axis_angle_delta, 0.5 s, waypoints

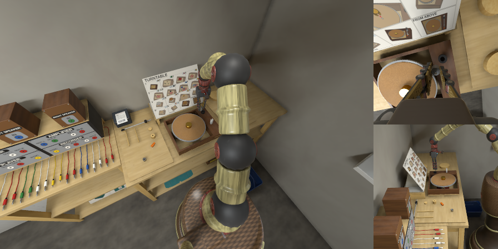R 650 -228 161, -1 1 -100, -17 -98 0, 21. Base. Camera 47 158 900, 54 -24 -80, -41 -91 0

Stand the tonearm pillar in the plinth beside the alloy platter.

position: 1.1 -3.3 -2.2; rotation: -0.81 -0.58 0.09 0.5; gripper: 1.2
base: 0.0 0.0 0.0
